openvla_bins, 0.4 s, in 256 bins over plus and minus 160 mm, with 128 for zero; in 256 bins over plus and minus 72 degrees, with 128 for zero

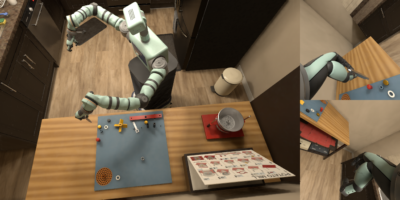R -577 -392 1210, -9 33 94, -52 79 -33, 28, tips 13 12 90, 13 67 92, 5 36 62. L -386 104 950, 1 42 91, 92 -37 16, 0, tips 13 -31 104, 13 -49 105, 5 -37 53. Base. Camera 1207, -1 -43 -90

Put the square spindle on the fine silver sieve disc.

128 128 128 128 128 128 88 128 128 128 128 128 128 128 128 128 128 128 128 128 128 128 0 128 128 128 128 128 128 128 128 128 128 128 129
